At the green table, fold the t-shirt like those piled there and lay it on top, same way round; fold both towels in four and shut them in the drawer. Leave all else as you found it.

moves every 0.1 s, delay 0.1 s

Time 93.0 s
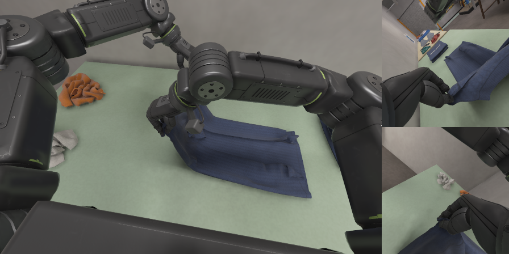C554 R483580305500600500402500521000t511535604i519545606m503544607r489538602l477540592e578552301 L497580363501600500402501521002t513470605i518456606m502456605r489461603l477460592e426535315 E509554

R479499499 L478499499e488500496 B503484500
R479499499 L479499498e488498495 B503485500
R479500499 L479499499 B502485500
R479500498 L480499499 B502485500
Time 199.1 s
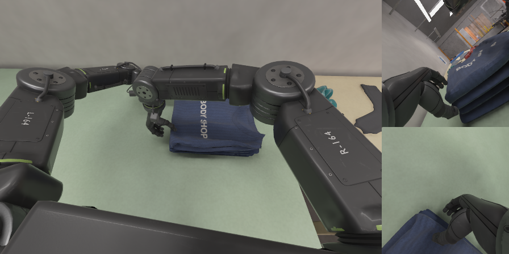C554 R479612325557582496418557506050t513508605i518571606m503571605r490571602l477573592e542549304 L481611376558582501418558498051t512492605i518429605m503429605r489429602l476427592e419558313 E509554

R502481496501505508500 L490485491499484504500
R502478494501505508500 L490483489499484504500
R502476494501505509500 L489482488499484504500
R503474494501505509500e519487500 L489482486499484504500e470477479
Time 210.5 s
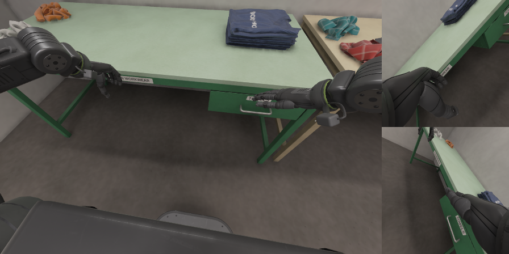C554 R560582318501600500445500584022t550587561i522618584m503626589r486619585l467600575e628543248 L434585351500600501471501404051t512492605i518429605m503429605r489429602l477427592e378542271 E509554

Rt504495504i497459508m501462512r502472512l502486508
Rt503496503i498461501m500453504r503457507l505469509
Rt503497502i499473493m500462495r503460498l505465502
Rt503498501i500488495m500481494r501475495l504473495
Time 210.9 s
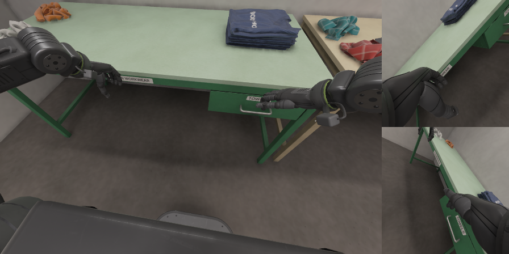C554 R560582318501600500445500584000t552583565i520576592m504583598r488584595l471579583e628543248 L434585351500600501471501404051t512492605i518429605m503429605r489429602l477427592e378542271 E509554

Rt503498501m500493497l502486494
Rt501498501r500495498
R500501499501501500500l500498499
R502506501504504501500
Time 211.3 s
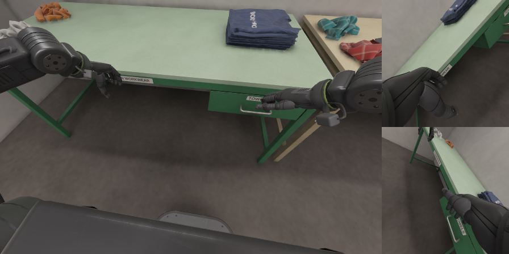C554 R560582318501600500445500584000t554581566i520568588m504571594r489566590l474558577e628543248 L434585351500600501471501404051t512492605i518429605m503429605r489429602l477427592e378542271 E509554

R503512502507507503500
R505516504510510504500
R505518505512511504500
R506519506512511504500
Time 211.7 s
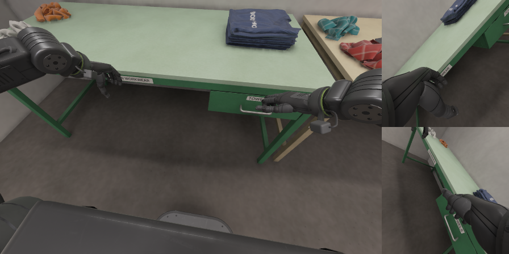C554 R561586319498600507452493587000t554580567i520568588m504571594r489566589l473558577e629545245 L434585351500600501471501404051t512492605i518429605m503429605r489429602l477427592e378542271 E509554

R505520507512511504500
R505520509513511505500
R505520509513512505500
R505520510513512505500
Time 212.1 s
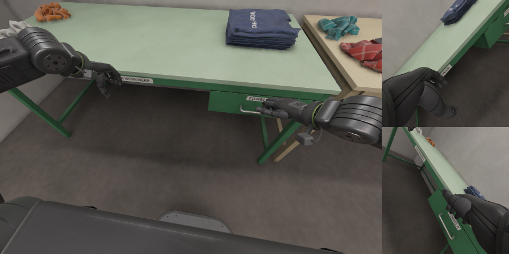C554 R563592322495598521464479591000t554580567i520568588m504571594r489566589l473558577e630549242 L434585351500600501471501404051t512492605i518429605m503429605r489429602l477427592e378542271 E509554

R505520511513512504500
R505521512513511504500
R505521513513511504500
R505521514513511504500
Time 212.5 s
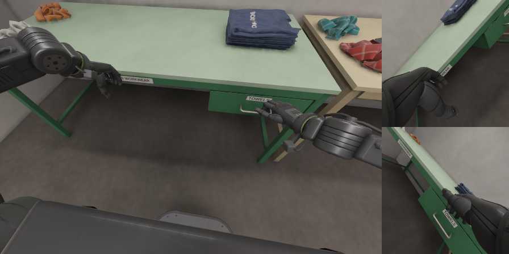C554 R564599326494594534477465591000t554580567i520568588m504571594r489566589l473558577e629553242 L434585351500600501471501404051t512492605i518429605m503429605r489429602l477427592e378542271 E509554

R506521514512511504500
R505521516513510503500
R505522517513509502500e495516516
R505523520513508501500e493518519
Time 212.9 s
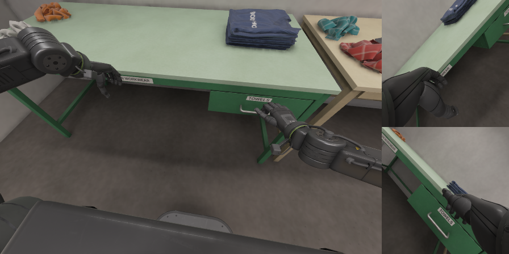C554 R566606332495588547489453588000t554580567i520568588m504571594r489566589l473558577e629558245 L434585351500600501471501404051t512492605i518429605m503429605r489429602l477427592e378542271 E509554

R506524523513507500500
R506525525513506500500
R506526527513506500500
R506526528513507500500
